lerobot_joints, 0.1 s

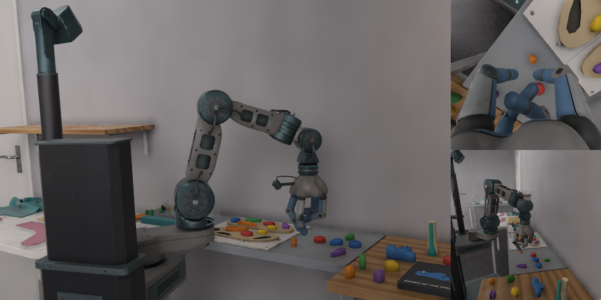R joints 55 9 8 111 0 61 -47, 304 -438 59, -1 1 -100, 96 -28 -1, 0, tips 0 -33 157, 32 0 158, 0 -23 98, 16 0 129. Torso joints 502. Base. Camera -1170 -703 464, 94 33 -11, 33 -94 -5
{"j1.pos": 55.0, "j2.pos": 8.7, "j3.pos": 7.9, "j4.pos": 111.3, "j5.pos": 0.2, "j6.pos": 61.4, "j7.pos": -47.4, "grip.pos": 0, "thumb_x.pos": 0.0, "thumb_y.pos": -33.1, "thumb_z.pos": 157.5, "index_x.pos": 32.0, "index_y.pos": 0.0, "index_z.pos": 157.5, "middle_x.pos": 0.0, "middle_y.pos": -23.5, "middle_z.pos": 97.5, "ring_x.pos": 16.2, "ring_y.pos": 0.0, "ring_z.pos": 128.7, "t1.pos": 502.4, "forward.pos": 0.0, "left.pos": 0.0, "turn_left.pos": 0.0}

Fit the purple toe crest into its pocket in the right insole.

{"j1.pos": 60.7, "j2.pos": 6.4, "j3.pos": 14.1, "j4.pos": 104.1, "j5.pos": 0.0, "j6.pos": 61.8, "j7.pos": -63.7, "grip.pos": 0, "thumb_x.pos": 0.0, "thumb_y.pos": -32.6, "thumb_z.pos": 158.1, "index_x.pos": 32.1, "index_y.pos": 0.0, "index_z.pos": 157.5, "middle_x.pos": 0.0, "middle_y.pos": -23.3, "middle_z.pos": 98.6, "ring_x.pos": 17.2, "ring_y.pos": 0.0, "ring_z.pos": 127.6, "t1.pos": 502.4, "forward.pos": 0.0, "left.pos": 0.0, "turn_left.pos": 0.0}
